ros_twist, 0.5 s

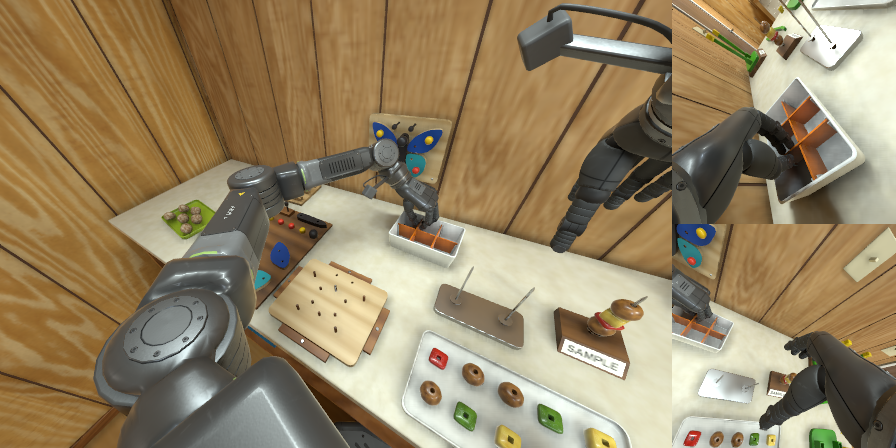R 436 32 291, 0 0 -100, 100 0 0, 96, tips 15 -12 123, 21 106 124, 4 106 125, -13 107 122, -28 104 102. L 574 272 51, 23 -4 -97, -19 98 -8, 5, tips 15 -37 125, 24 -57 125, 6 -57 126, -10 -43 56, -22 -42 51. Base. Head 47 38. Camera 97 66 476, 48 58 -66, 73 -68 -7

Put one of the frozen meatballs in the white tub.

right_twist: {linear: {x: -0.001, y: 0.000, z: 0.000}, angular: {x: 0.00, y: 0.00, z: 0.00}}
right_gripper: {position: 0.096}
right_thumb: {thumb_x: 0.000, thumb_y: 0.000, thumb_z: 0.000}
right_index: {index_x: 0.000, index_y: 0.000, index_z: 0.000}
right_middle: {middle_x: 0.000, middle_y: 0.000, middle_z: 0.000}
right_ring: {ring_x: 0.000, ring_y: 0.000, ring_z: 0.000}
right_little: {little_x: 0.000, little_y: 0.000, little_z: 0.000}
left_twist: {linear: {x: 0.000, y: 0.000, z: 0.070}, angular: {x: 0.00, y: 0.00, z: 0.00}}
left_gripper: {position: 0.016}
left_thumb: {thumb_x: 0.000, thumb_y: 0.005, thumb_z: 0.000}
left_index: {index_x: 0.000, index_y: -0.005, index_z: 0.000}
left_middle: {middle_x: 0.000, middle_y: -0.005, middle_z: 0.000}
left_ring: {ring_x: 0.000, ring_y: 0.003, ring_z: 0.013}
left_little: {little_x: -0.001, little_y: 0.002, little_z: 0.011}
cmd_vel: {linear: {x: 0.000, y: 0.000}, angular: {z: 0.000}}
head: {pan: 0.00, tilt: 0.00}
